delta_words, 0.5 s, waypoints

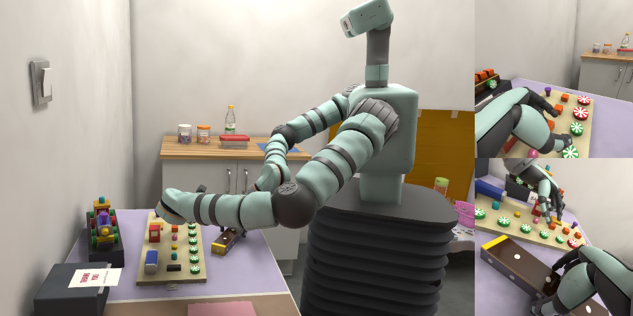R 14 494 964, -10 97 -23, -92 0 38, 37, tips 13 5 105, 13 73 106, 5 37 63. L -129 459 951, 40 71 58, 81 3 -59, 20, tips 13 -17 104, 13 -62 105, 5 -37 63. Base. Camera 517, 1 27 96, 100 -5 0

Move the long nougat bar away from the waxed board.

R right 0 close 9t500505500i500492500m500500500 L right 0 open 1t500500500i500499500m500500500 B500500500
